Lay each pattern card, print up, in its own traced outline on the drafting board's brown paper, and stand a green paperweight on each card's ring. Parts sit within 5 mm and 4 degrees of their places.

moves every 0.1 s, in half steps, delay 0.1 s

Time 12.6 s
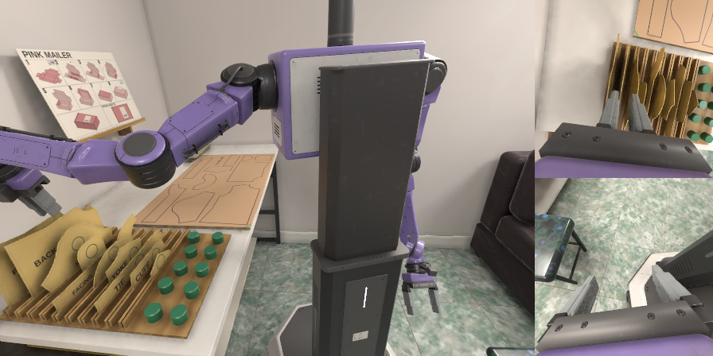C524 R621707398497575434403481483094e609584450 L358575386506594533599499484021e437538364

L500504500
L500518500
L500534500
L500550500e505530511
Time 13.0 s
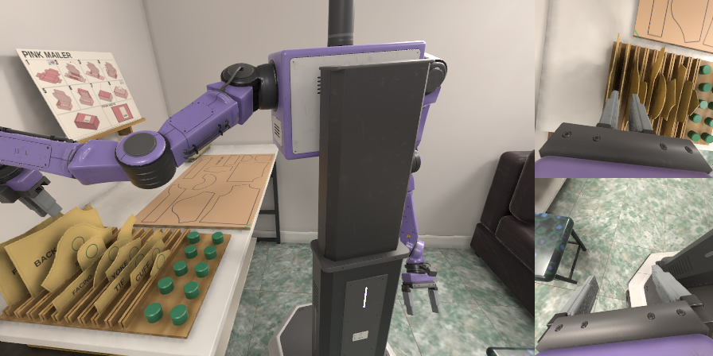C524 R621707398497575434403481483094e609584450 L358576386506594533599499484021e437538364

L500558500e506536515
R501500502 L501554502
L501544502
L502530499
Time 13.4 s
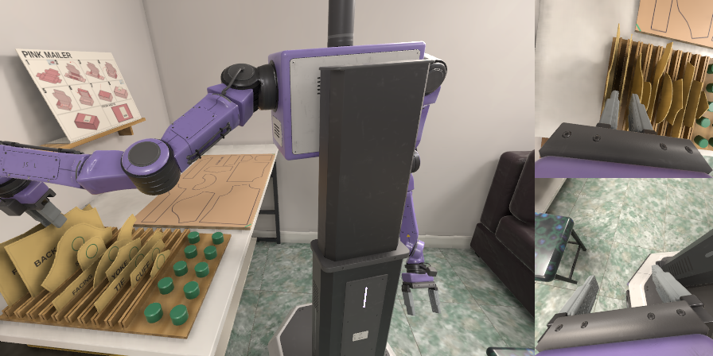C524 R621707398497575434403481483094e609584451 L358585386506594533599499484021e437543366

L502516499501500502479
hold
hold
hold
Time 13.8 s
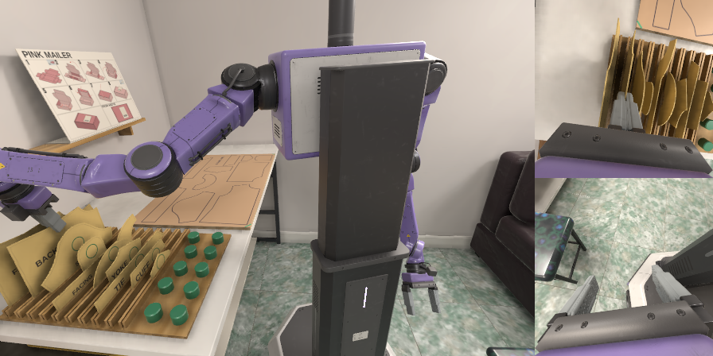C524 R621707398497575434403481483094e609584451 L358587386506594533599500484001e438544366

L500498500
L498484501
L499462503
L500432506e493468488
L503406514e491458484
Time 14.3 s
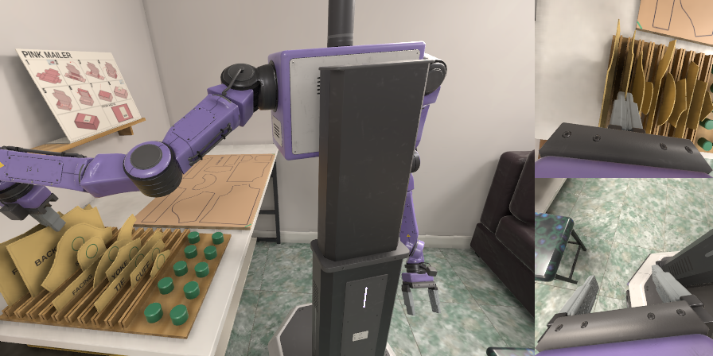C524 R621707398497575434403481483094e609584451 L358586386506594534599500484001e438544366

L505392533e490452485
L509392555e488448486
L513410585e487454490
L520434613501502497500e487468499
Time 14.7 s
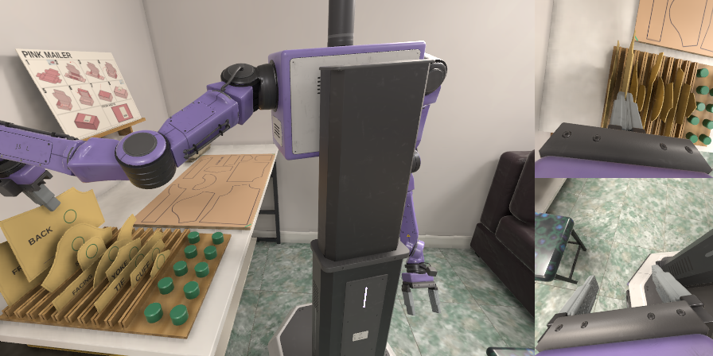C524 R621707398497575434403481483094e609584450 L358571390505594534599500484001e437537364

L530462632501506497500e483482507
L543484642500516496500e480492515
L561500644499530492500
L575508638497544488500e474474515
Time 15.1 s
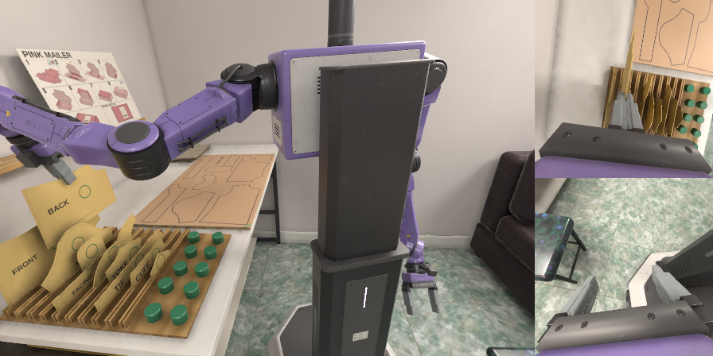C524 R621707398497575434403481483094e609584450 L362563408507594533598499482001e435533364

L594514630496558484500
L605518619493568483500
R500500500 L613520614491576482500
L615522609489582483500e452472547
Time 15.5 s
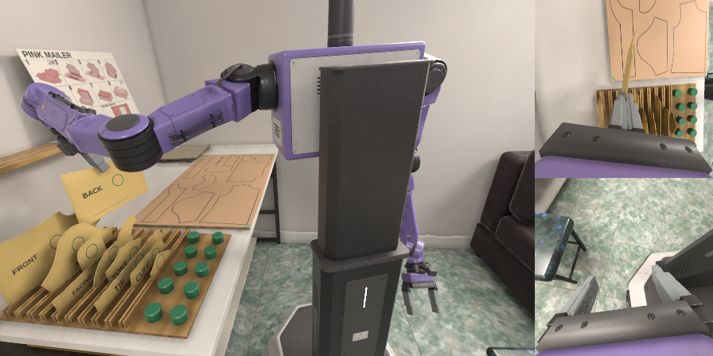C524 R621707398497575434403481483094e609584451 L374564428521594527590493458001e431529366

L618522603487584484500e448474558
L617522602485586484500e444476570
L614522600483586485500
L612520601482586488500
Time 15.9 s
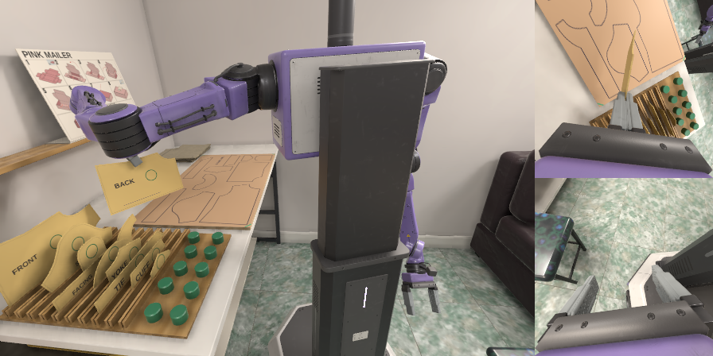C524 R621707398497575434403481483094e609584450 L392568444536593509564482425001e423525374

L610520600481584490500
L610520600480584493500
L607520599481584495500
L605520600480584498500
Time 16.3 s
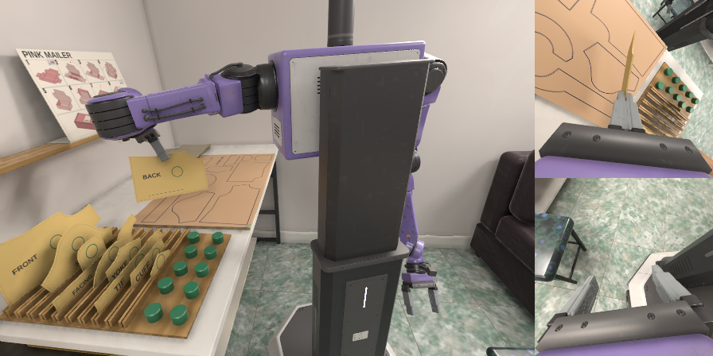C524 R621707398497575434403481483094e609584450 L408571459539590482524471407001e414519390

L602520601480584499500
L600520602479584502500
L599520605481584506500
L599520605481584508500
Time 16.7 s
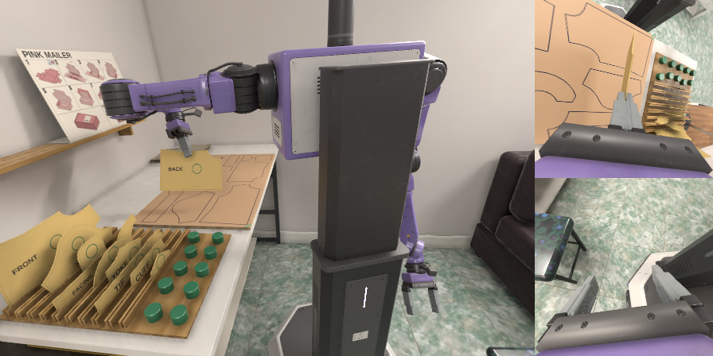C524 R621707398497575434403481483094e609584450 L424574475526586457482460410001e409514416

L598520607482584509500
L596518610485584510500
L595518612486584514500
L594518615487584516500
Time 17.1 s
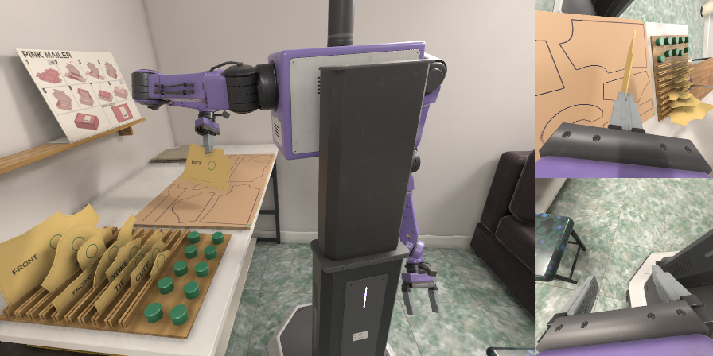C524 R621707398497575434403481483094e609584450 L438577491500581442448450431001e415510445

L595518617490584517500
L596518619492584518500e640500637
L594520619492584518500e647504617
L592520620495584519500e650510599
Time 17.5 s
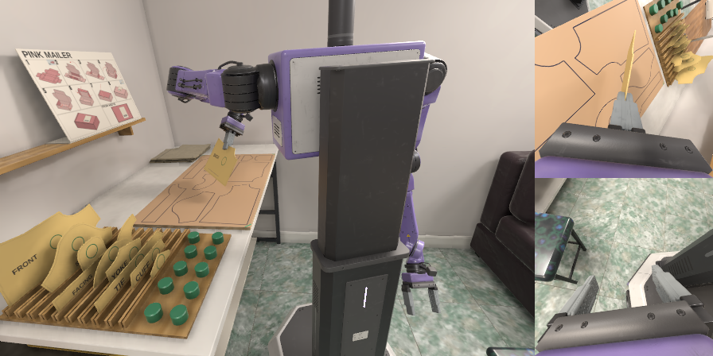C524 R621707398497575434403481483094e609584450 L453580508468576443429441462001e433510470

L588524615497578519500e644522578
L582530607500572517500e632534559
L570542592502562514500
L554552575503550512500
